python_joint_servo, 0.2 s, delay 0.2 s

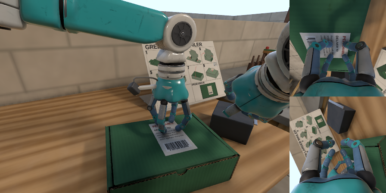R joints 14 -6 -24 126 152 95 69, 464 -159 932, 76 -12 -64, -34 77 -54, 25, tips 0 -19 123, 19 0 123, 0 19 123, -19 0 123. L joints 82 14 -81 65 87 -79 -45, 476 -10 855, -5 -2 -100, 37 93 -3, 40, tips 0 27 123, 26 0 123, 0 -26 123, -26 0 123. Torso joints 450. Base. Head 7 25. Camera 168 12 1075, 90 12 -42, 13 -99 0
right.servo_j([0.243, -0.105, -0.415, 2.198, 2.655, 1.659, 1.196])
right.gripper.move(0.025)
right.move_thumb(0.000, -0.019, 0.123)
right.move_index(0.019, 0.000, 0.123)
right.move_middle(0.000, 0.019, 0.123)
right.move_ring(-0.019, 0.000, 0.123)
left.servo_j([1.438, 0.241, -1.418, 1.143, 1.525, -1.377, -0.777])
left.gripper.move(0.040)
left.move_thumb(0.000, 0.027, 0.123)
left.move_index(0.026, 0.000, 0.123)
left.move_middle(0.000, -0.026, 0.123)
left.move_ring(-0.026, 0.000, 0.123)
torso.move(0.450)
base.move(0.000, 0.000, 0.000)
head.move(0.128, 0.437)

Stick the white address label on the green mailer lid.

right.servo_j([0.246, -0.106, -0.413, 2.198, 2.656, 1.661, 1.195])
right.move_thumb(0.000, -0.020, 0.123)
right.move_index(0.020, 0.000, 0.124)
right.move_ring(-0.018, 0.000, 0.123)
left.servo_j([1.466, 0.247, -1.481, 1.205, 1.479, -1.334, -0.701])
left.move_middle(0.000, -0.027, 0.123)
left.move_ring(-0.027, 0.000, 0.124)
torso.move(0.449)
head.move(0.128, 0.439)
